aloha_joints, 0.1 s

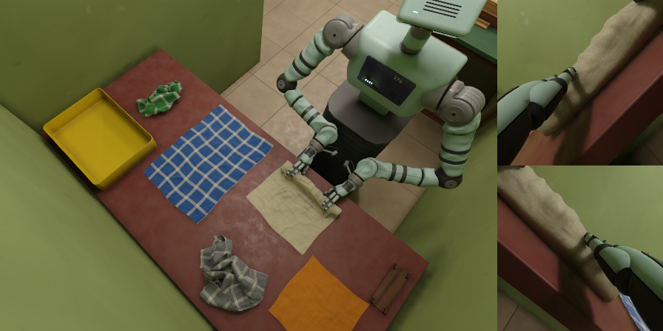R joints 29 27 -76 107 -5 -103 125, 397 -60 -9, 47 -4 -88, 88 -7 47, 24, tips 47 87 63, 22 119 83, 3 129 86. L joints 12 37 -56 113 -20 -68 99, 411 129 -9, 48 -4 -88, -88 7 -48, 25, tips 46 -87 62, 22 -121 81, 3 -129 85. Torso joints 266. Base. Camera 927 111 1178, -30 -27 -91, -68 73 1
[0.216, 0.638, -0.972, 1.973, -0.353, -1.194, 1.724, 0.31, 0.046, -0.087, 0.062, 0.022, -0.121, 0.081, 0.003, -0.129, 0.085, 0.509, 0.471, -1.326, 1.875, -0.086, -1.801, 2.182, 0.30, 0.047, 0.087, 0.063, 0.022, 0.119, 0.083, 0.003, 0.129, 0.086, 0.266, 0.000, 0.000, 0.000]

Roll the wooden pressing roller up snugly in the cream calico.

[0.235, 0.634, -0.965, 1.954, -0.328, -1.184, 1.711, 0.27, 0.046, -0.087, 0.062, 0.022, -0.115, 0.086, 0.003, -0.129, 0.085, 0.525, 0.472, -1.316, 1.855, -0.070, -1.777, 2.171, 0.28, 0.047, 0.087, 0.063, 0.023, 0.115, 0.087, 0.003, 0.129, 0.086, 0.266, 0.000, 0.000, 0.000]
